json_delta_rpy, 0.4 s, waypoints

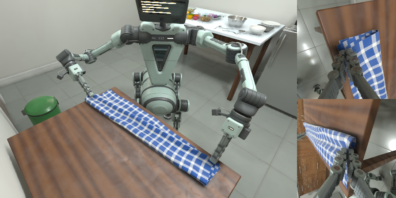R 461 -383 790, 55 59 -59, -45 -37 -81, 2. L 817 163 787, 31 -33 -89, 62 -64 45, 2. Camera 1164 -86 1339, -77 1 -63, -1 100 2

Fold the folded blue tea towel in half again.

{"right": {"position": {"x": 0.0, "y": 5.0, "z": 30.0}, "rotation": {"roll": -6.0, "pitch": -8.5, "yaw": 7.4}, "grip": 0.00}, "left": {"position": {"x": -0.4, "y": 1.6, "z": 0.6}, "rotation": {"roll": 0.7, "pitch": 0.3, "yaw": 0.0}, "grip": 0.00}}
